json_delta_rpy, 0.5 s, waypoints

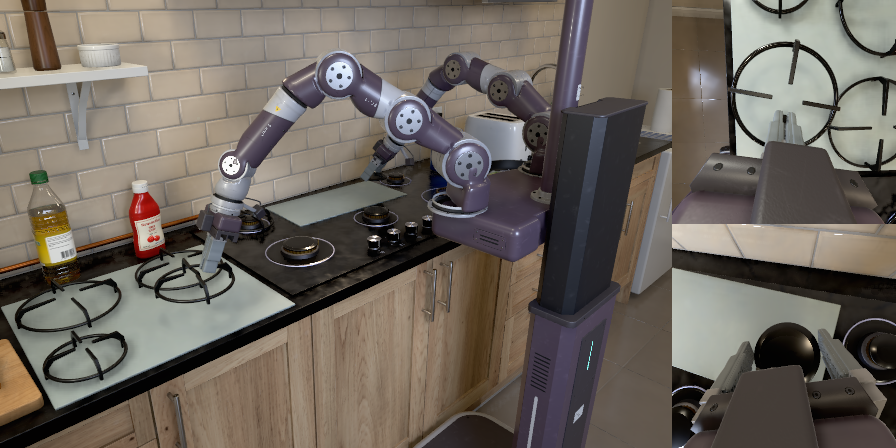R 666 -149 992, 54 21 -82, 36 -93 0, 93. L 353 656 1023, 7 38 -92, 99 -17 0, 6. Base. Camera -581 1111 1523, 70 -61 -38, -66 -75 -2

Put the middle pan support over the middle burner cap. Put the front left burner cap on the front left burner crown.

{"right": {"position": {"x": -151.9, "y": -108.6, "z": 9.2}, "rotation": {"roll": -0.1, "pitch": 0.2, "yaw": -4.8}, "grip": 0.88}, "left": {"position": {"x": 29.1, "y": -193.6, "z": 0.5}, "rotation": {"roll": -0.2, "pitch": -0.1, "yaw": -17.3}, "grip": 0.00}, "base": {"forward": -0.1, "left": 0.0, "turn_left": 0.0}}
